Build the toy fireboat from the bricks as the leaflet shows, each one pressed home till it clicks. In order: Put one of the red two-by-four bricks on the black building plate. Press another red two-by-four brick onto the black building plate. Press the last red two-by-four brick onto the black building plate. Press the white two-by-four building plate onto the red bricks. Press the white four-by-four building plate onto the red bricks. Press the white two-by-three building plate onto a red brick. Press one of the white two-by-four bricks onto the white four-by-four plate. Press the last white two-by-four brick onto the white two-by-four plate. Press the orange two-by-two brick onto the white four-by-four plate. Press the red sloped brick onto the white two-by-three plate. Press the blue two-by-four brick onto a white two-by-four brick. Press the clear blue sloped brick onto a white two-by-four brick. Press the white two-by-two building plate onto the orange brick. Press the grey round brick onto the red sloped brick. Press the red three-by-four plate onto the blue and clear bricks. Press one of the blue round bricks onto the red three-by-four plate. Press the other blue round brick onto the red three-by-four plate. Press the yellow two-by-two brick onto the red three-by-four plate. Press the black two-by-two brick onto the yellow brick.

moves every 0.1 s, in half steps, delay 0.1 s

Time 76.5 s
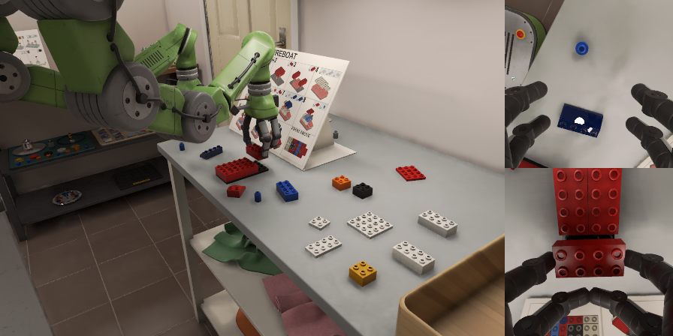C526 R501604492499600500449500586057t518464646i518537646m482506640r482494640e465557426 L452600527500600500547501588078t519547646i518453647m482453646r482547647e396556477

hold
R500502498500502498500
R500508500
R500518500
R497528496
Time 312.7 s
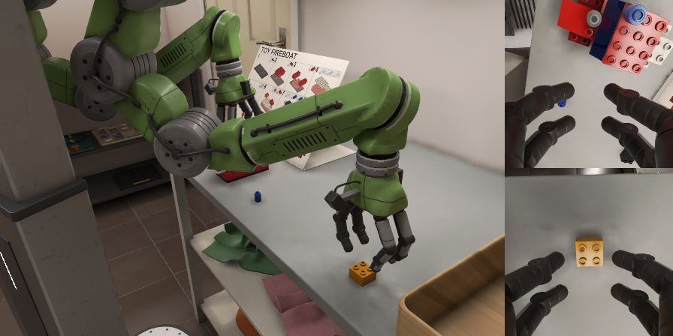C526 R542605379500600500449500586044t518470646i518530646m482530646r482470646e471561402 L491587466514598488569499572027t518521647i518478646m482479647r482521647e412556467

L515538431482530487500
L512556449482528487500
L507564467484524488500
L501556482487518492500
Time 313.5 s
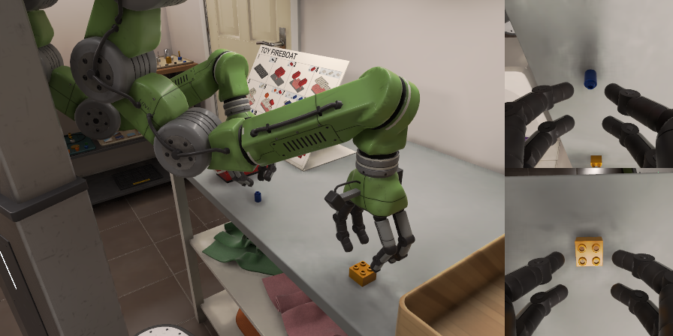C526 R542605379500600500449500586044t518470646i518530646m482530646r482470646e471561402 L496604447519591464589500546028t518522647i518478646m482478647r482522647e410566466

hold
hold
L506508487
L514518473
L511522478
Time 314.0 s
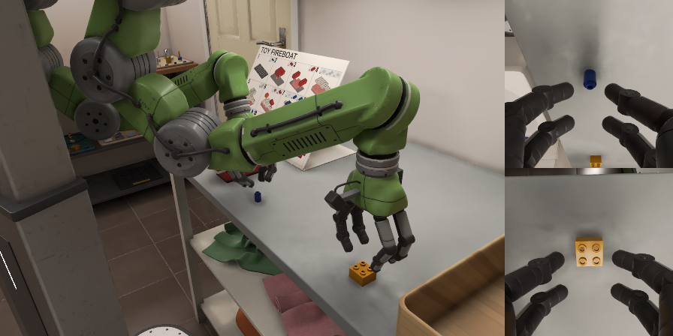C526 R542605379500600500449500586044t518470646i518530646m482530646r482470646e471561402 L496605446519591464589500546028t518522647i518478646m482478647r482522647e410566466

L501522492500500500500
L498518500
L496514503t500496500i500502501m500504500r500497500
L498510500t500494500i500504501m500506500r500494500
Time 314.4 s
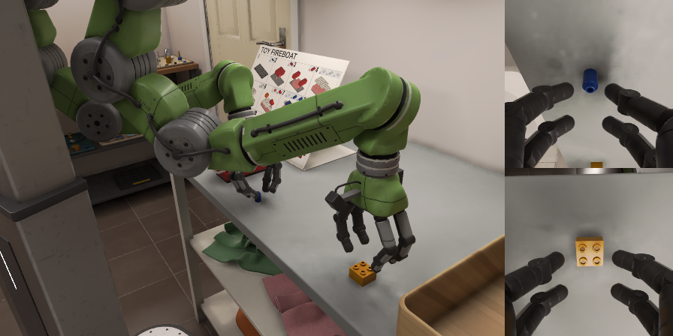C526 R542605379500600500449500586044t518470646i518530646m482530646r482470646e471561402 L498610443518591464589500546028t518522647i518478646m482478647r482522647e411567465

L498506500t500494500i500505500
L498502500t500494500i500506500m500506500r500494500
Lt500494500i500506500m500506500r500494500
Lt500494500i500506500m500506500r500494500
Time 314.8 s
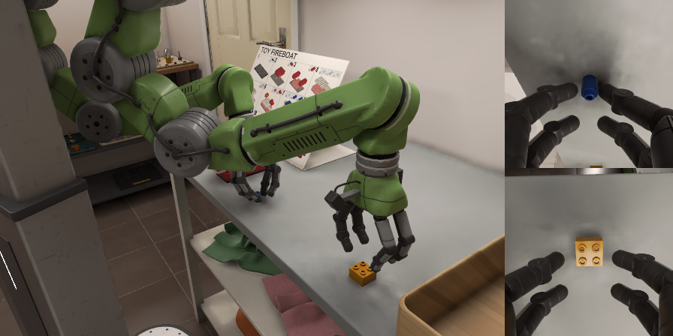C526 R542605379500600500449500586044t518470646i518530646m482530646r482470646e471561402 L498611443519591464589500546016t518515647i518482647m482484647r482516647e410568465

Lt500499500i500501500m500506500r500494500
Li500501499m500506499r500494499
Lm500506500r500494500
Lt500496499i500504499m500502499r500498499
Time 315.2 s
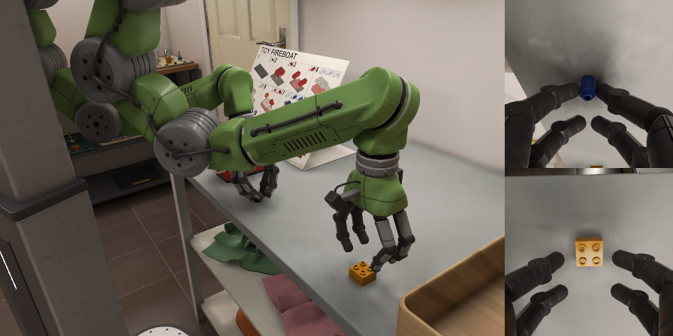C526 R542605379500600500449500586044t518470646i518530646m482530646r482470646e471561402 L498611443519591464589500546013t518513648i518484648m482491647r482509647e410568465

Lt500487494i500517493m500513493r500487493
L498492500t500479490i500529486m500525485r500475485
L498482500t500474486i500537479m500532479r500469479
L498468500m500530480
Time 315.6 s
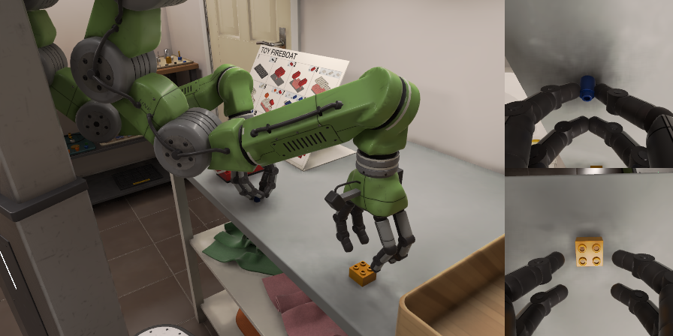C526 R542605379500600500449500586044t518470646i518530646m482530646r482470646e471561402 L498611443519591464589500546009t518511646i518485647m482495645r482506645e410568465

L498460498
L498462498t500476487i500536479
L498470500
L498482500
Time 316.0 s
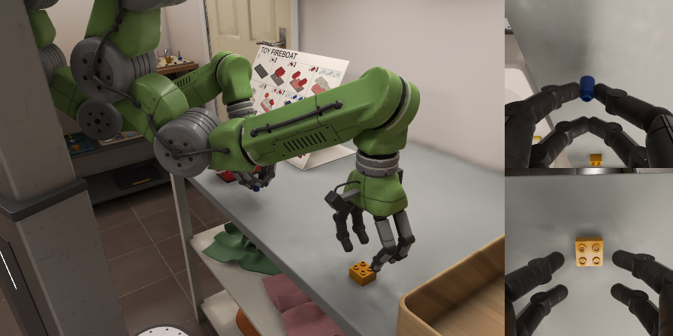C526 R542605379500600500449500586044t518470646i518530646m482530646r482470646e471561402 L498603443519591464589500546008t518510646i518485647m482495645r482505645e412566465

hold
hold
hold
L495474507
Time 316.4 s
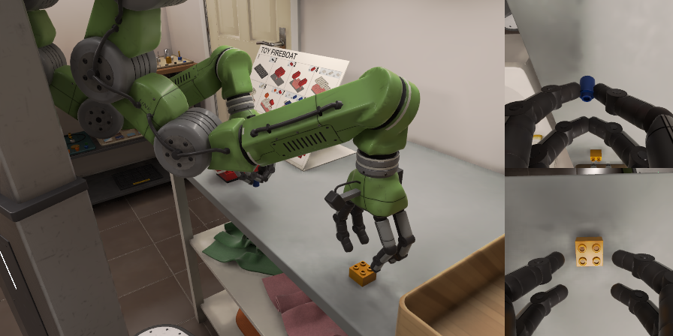C526 R542605379500600500449500586044t518470646i518530646m482530646r482470646e471561402 L498601443519591464589500546008t518510646i518485647m482495645r482505645e412565465

L493448519500498500500
L490430536
L484426553500498502500
L481444574
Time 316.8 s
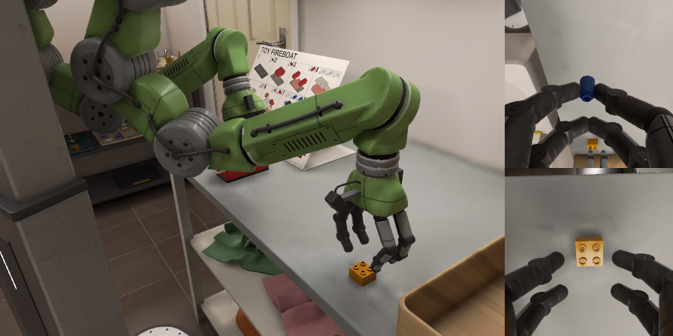C526 R542605379500600500449500586044t518470646i518530646m482530646r482470646e471561402 L497590449519591464588500547008t518510646i518485647m482495645r482505645e413563466

L478468589500498502500
L476486589500496502500
L477498583
L482506566
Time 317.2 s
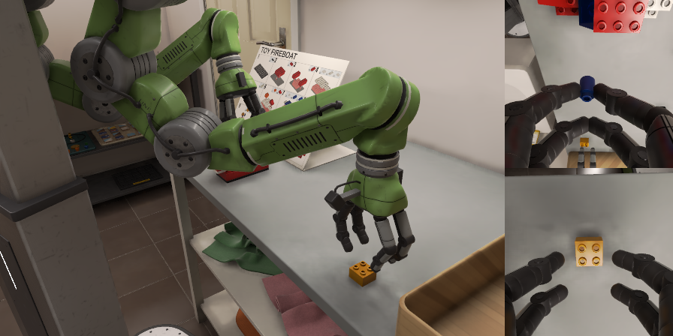C526 R542605379500600500449500586044t518470646i518530646m482530646r482470646e471561402 L492583468520591464587501549008t518510646i518485647m482495645r482505645e413558471

L487510545502498502500
L492508524
hold
hold
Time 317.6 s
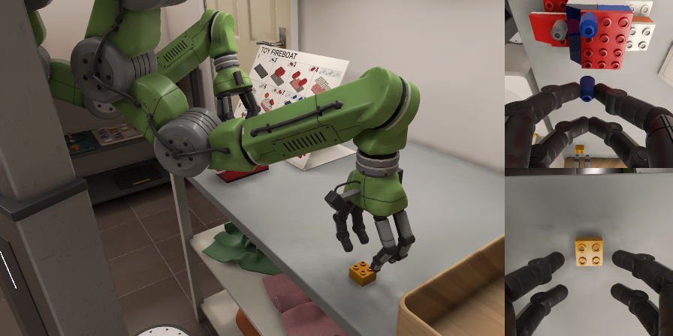C526 R542605379500600500449500586044t518470646i518530646m482530646r482470646e471561402 L490585476519592465587501550008t518510646i518485647m482495645r482505645e412557474

hold
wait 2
L496498499
hold
hold
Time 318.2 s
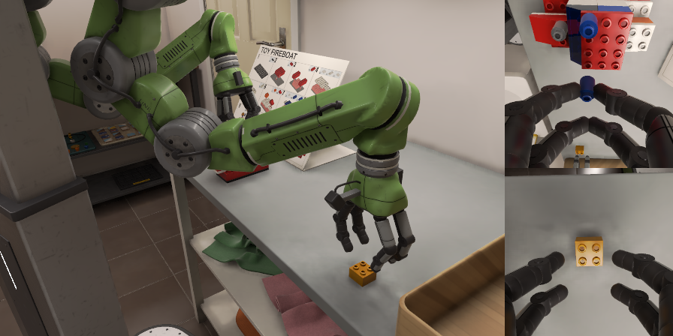C526 R542605379500600500449500586044t518470646i518530646m482530646r482470646e471561402 L490585476519592465587501550008t518510646i518485647m482495645r482505645e412557473

hold
L498500500
L498506502
L498518500
L498528500
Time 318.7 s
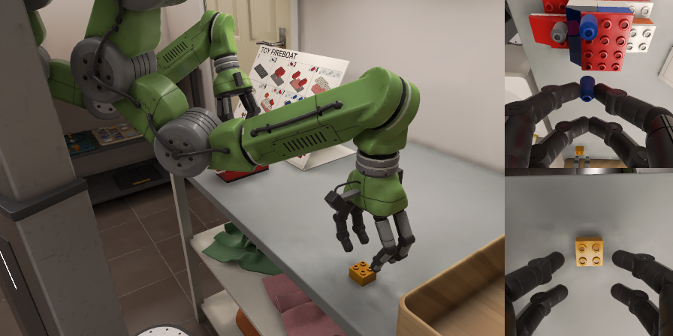C526 R542605379500600500449500586044t518470646i518530646m482530646r482470646e471561402 L490586476519592465587501550008t518510646i518485647m482495645r482505645e412557473

L498524498
L496514501
L496506501
L496502499
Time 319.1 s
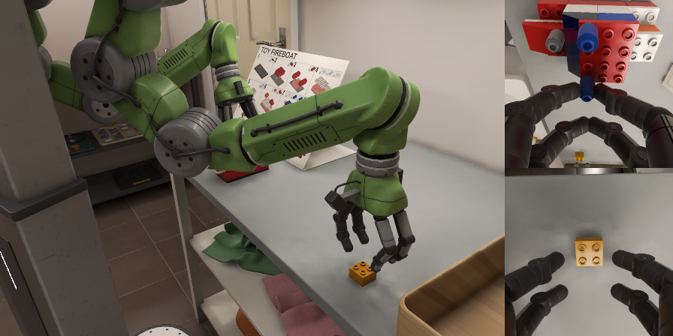C526 R542605379500600500449500586044t518470646i518530646m482530646r482470646e471561402 L490591477519592465587501550008t518510646i518485647m482495645r482505645e411560473

L498502498
L498504500
L498504500
L496504501
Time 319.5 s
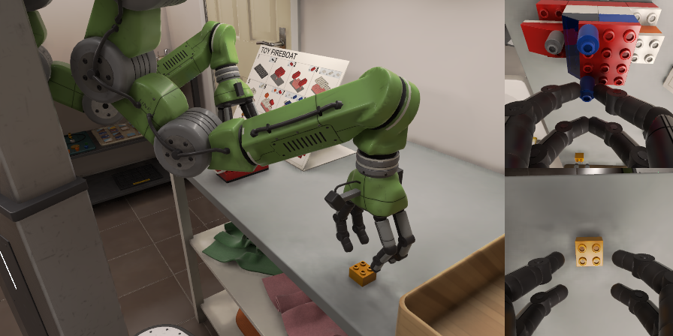C526 R542605379500600500449500586044t518470646i518530646m482530646r482470646e471561402 L490592476519592465587501550008t518510646i518485647m482495645r482505645e410560473

L496510499
L496516499
hold
hold
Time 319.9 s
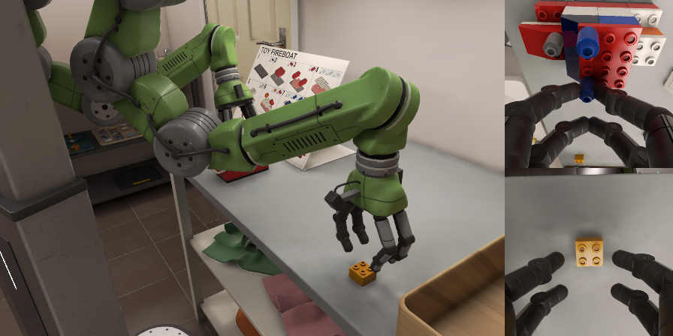C526 R542605379500600500449500586044t518470646i518530646m482530646r482470646e471561402 L490593476519592466587500550008t518510646i518486646m482495645r482505645e410561473

hold
R505510503 L496506499t500488495i500519492m500516492r500484492
R509520507 L496504499t500501500i500501500m500501500r500499500
R507524505 L496502499i500499500m500499500r500501500
R500524502 L498500498t500501500i500499500m500499500r500501500
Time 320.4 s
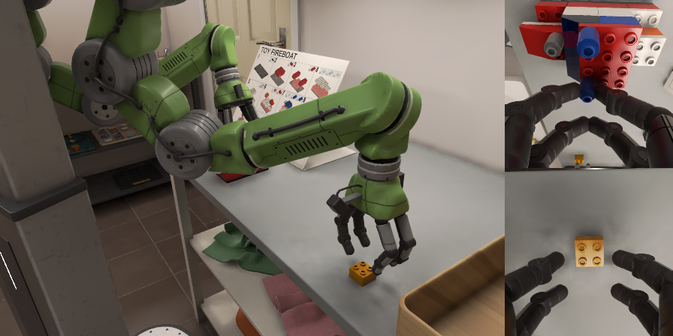C526 R543608380500600500449500586044t518470646i518530646m482530646r482470646e472562402 L490593476519592466587501550010t518511647i518485647m482495646r482506645e410561473

R498520500 L498498500t500501499i500498499m500499499r500501499
R498514500t500502500i500498500m500498500r500502500 Lt500502499i500498499m500498499r500502499
R498508500t500508500i500492500m500492500r500508500 L498496498t500509500i500492500m500489500r500511500
R498506500t500512500i500489500m500489500r500511500 Lt501510500i500490500m500486501r500514501
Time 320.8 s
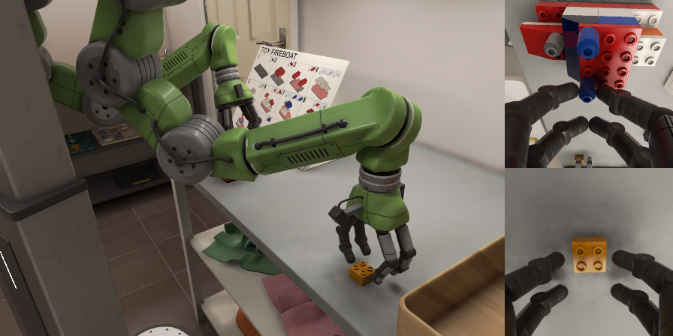C526 R544612380500600500449500586043t518470646i518530646m482530646r482470646e471564402 L490593476519592465587501550015t518514646i518483646m482493645r482508645e410561473

Rt500512500i500489500m500489500r500511500 L498494500i500494500m500487501
Rt500512500i500489500m500489500r500511500 L496490501t501503500i500499500r500507501
Rt500504498i500493498m500496498r500505498 L496482501i500502500
Rt500513494i500479491m500485493r500515493 L494478503
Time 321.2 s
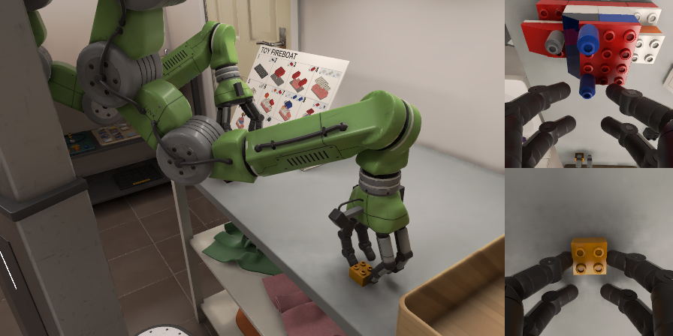C526 R544613380500600500449500586027t518480648i518523648m482518646r482482646e471565402 L490591476519592465587501550032t519523646i518475646m482479646r482521646e410560473

Rt500522489i500466483m500475486r500525486 L475478524505490505500r500501500
Rt500525488i500464482m500474486r500525486 L451484550511482508500
Rt500527488i500463482m500481490r500519490 L438490567516476510500
R496496499e500502500 L431496574516472512500e460476492
